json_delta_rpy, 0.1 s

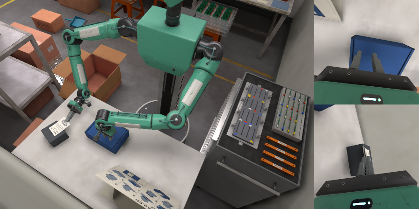R 575 -462 92, 98 5 -19, 19 -6 98, 0. L 582 -146 141, 5 0 -100, -10 -99 -1, 30. Base. Camera 955 277 1249, -53 -19 -82, -41 91 5

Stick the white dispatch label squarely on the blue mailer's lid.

{"right": {"position": {"x": -8.9, "y": 3.9, "z": 5.6}}}
